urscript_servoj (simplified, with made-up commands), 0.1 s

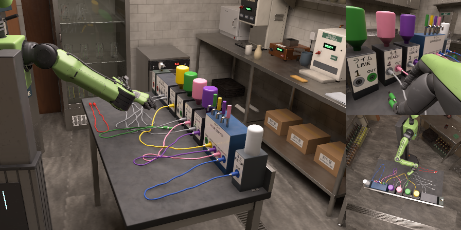R joints -14 58 106 -109 146, 329 -601 126, 27 -53 -81, -65 -72 25, 17, tips 15 24 125, 15 69 126, 6 43 74, -10 40 66. Torso joints 779. Base. Camera -1289 -492 845, 90 -12 -42, -12 -99 4
servoj([-0.2461, 1.0201, 1.8513, -1.9018, 2.5542])
rq_move(209)
set_thumb([0.015, 0.024, 0.125])
set_index([0.015, 0.069, 0.126])
set_middle([0.006, 0.043, 0.074])
set_ring([-0.010, 0.040, 0.066])
set_torso([0.779])
set_base([0.000, 0.000, 0.0000])

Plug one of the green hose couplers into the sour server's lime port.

servoj([-0.2038, 1.0053, 1.7683, -1.9034, 2.6352])
set_thumb([0.015, 0.025, 0.125])
set_middle([0.007, 0.044, 0.075])
set_base([0.000, 0.000, 0.0004])
